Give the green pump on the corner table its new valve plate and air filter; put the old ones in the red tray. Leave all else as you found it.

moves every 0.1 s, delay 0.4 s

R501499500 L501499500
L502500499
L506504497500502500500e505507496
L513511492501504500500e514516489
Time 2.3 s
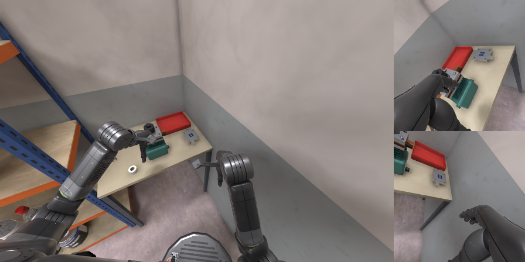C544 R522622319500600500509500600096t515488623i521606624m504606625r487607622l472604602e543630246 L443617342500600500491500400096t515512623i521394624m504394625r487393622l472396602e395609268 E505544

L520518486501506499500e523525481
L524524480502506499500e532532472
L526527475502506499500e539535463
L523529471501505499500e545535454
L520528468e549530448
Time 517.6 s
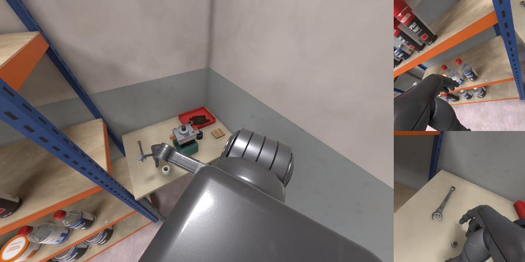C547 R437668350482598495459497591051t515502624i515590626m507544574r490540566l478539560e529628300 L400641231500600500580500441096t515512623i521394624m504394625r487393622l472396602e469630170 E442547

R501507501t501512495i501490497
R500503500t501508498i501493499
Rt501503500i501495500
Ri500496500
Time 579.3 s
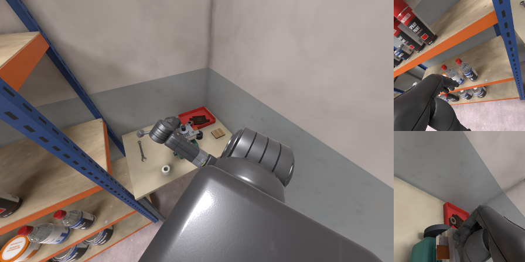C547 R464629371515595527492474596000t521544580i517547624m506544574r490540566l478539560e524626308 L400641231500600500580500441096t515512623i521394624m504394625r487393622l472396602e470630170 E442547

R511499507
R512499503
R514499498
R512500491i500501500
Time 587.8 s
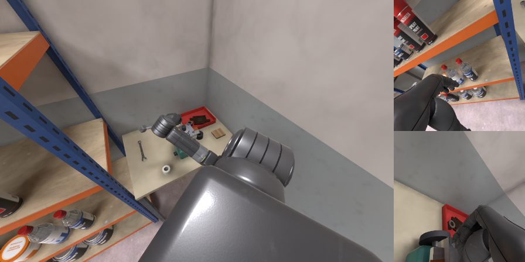C547 R468628376515595527492474596000t521544580i517551626m506544574r490540566l478539560e528625310 L400641230500600500580500441096t515512623i521394624m504394625r487393622l472396602e470630170 E442547

R487500486
R478499495i500497499
R479499506i499500500
R486500514i500501500
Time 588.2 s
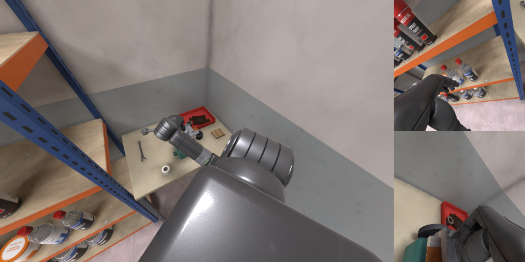C547 R470629370515595527492474596000t521544580i517548625m506544574r490540566l478539560e529626307 L400640230500600500580500441096t515512623i521394624m504394625r487393622l472396602e469630170 E442547

R497500515
R504499512
R510499509i500502501
R511499507i500502501
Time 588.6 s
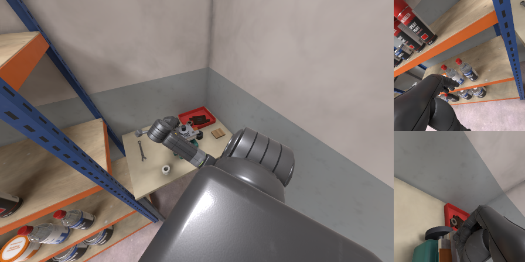C547 R464629371515595527492474596000t521544580i517547624m506544574r490540566l478539560e523626309 L400641231500600500580500441096t515512623i521394624m504394625r487393622l472396602e470630170 E442547

R512499503i499502501e513499502
R513500498i499503501
R511501492
R508502488
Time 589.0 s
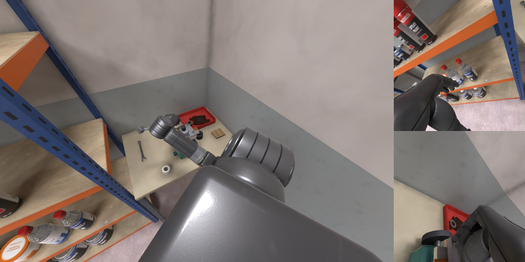C547 R466628376515595527491474596000t521544580i518546624m506544574r490540566l478539560e525625310 L400641230500600500580500441096t515512623i521394624m504394625r487393622l472396602e469630170 E442547

R505501492i500497499
R504500497
R502499501i501496499
hold
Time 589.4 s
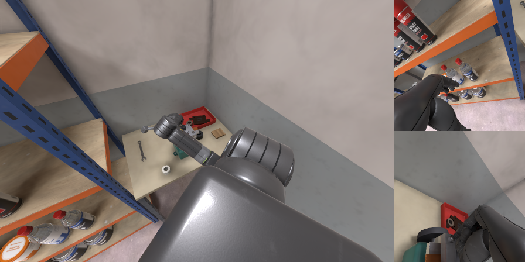C547 R470628374515595527492474596000t521544580i517552626m506544574r490540566l478539560e528625309 L400640230500600500580500441096t515512623i521394624m504394625r487393622l472396602e469630170 E442547

hold
Ri500501500
Ri500501500
R499500500
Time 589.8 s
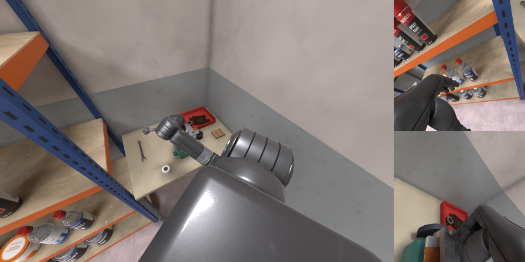C547 R471628373515595527492474596000t521544580i518547624m506544574r490540566l478539560e530625309 L400640230500600500580500441096t515512623i521394624m504394625r487393622l472396602e469630170 E442547

R499500499
R497500491i499502501
R493499484
R484499486
R477499494
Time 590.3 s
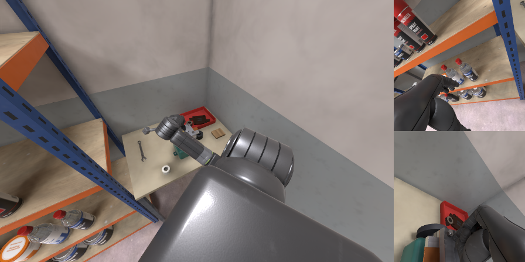C547 R471629373515595527492474596000t521544580i518546624m506544574r490540566l478539560e530625309 L400640230500600500580500441096t515512623i521394624m504394625r487393622l472396602e469630170 E442547

R479499506
R486500514
R497500515
R504499513
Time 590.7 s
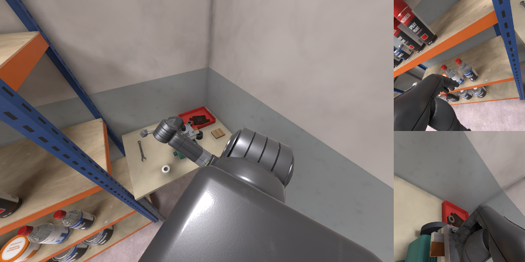C547 R468629369515595527492474596000t521544580i517548624m506544574r490540566l478539560e526626307 L400640231500600500580500441096t515512623i521394624m504394625r487393622l472396602e469630170 E442547

R510499509
R511499507501500500500e512498504
R512499502
R513500498
